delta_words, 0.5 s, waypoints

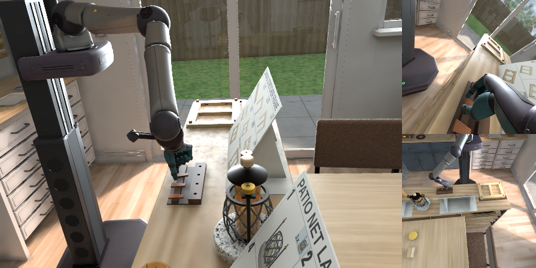R -117 524 860, 0 100 -1, 10 1 100, 9, tips 15 29 125, 16 61 126, 7 43 74, -10 40 66, -22 39 60. Base. Camera 552, -3 42 91, 100 7 0

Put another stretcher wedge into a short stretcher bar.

R down 3 away 2 tipaway 1 close 9t501509497i501492497m500500497r500500497l501501498 B500500500
